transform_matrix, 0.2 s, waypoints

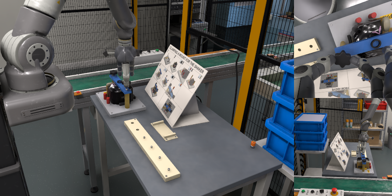R 482 225 970, 0 0 -100, 41 91 0, 32, tips 0 -29 175, 30 99 175, 0 26 177, -30 96 176. Camera -8 -848 1489, 44 77 -46, 87 -49 1
matrix: -0.912 0.410 -0.001 0.482 0.410 0.912 -0.001 0.225 0.001 -0.002 -1.000 0.970; gripper: 0.032; thumb: 0.000 -0.029 0.175; index: 0.030 0.099 0.175; middle: 0.000 0.026 0.177; ring: -0.030 0.096 0.176

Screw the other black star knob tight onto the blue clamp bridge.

matrix: -0.912 0.410 -0.001 0.483 0.410 0.912 -0.001 0.224 0.000 -0.001 -1.000 0.965; gripper: 0.018; thumb: 0.000 -0.007 0.167; middle: 0.000 -0.008 0.163
